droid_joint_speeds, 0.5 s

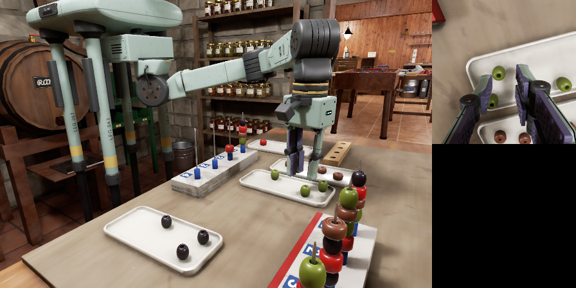R joints -27 101 86 80 79 97 53, 792 -142 78, -1 0 -100, -95 30 1, 28. Torso joints 608. Base. Camera 942 -661 291, -55 78 -29, 82 57 -3

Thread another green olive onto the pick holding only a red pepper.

[0.02, -0.02, 0.02, -0.04, 0.02, -0.02, 0.03, 0.77, 0.000, 0.000, 0.000, 0.000]
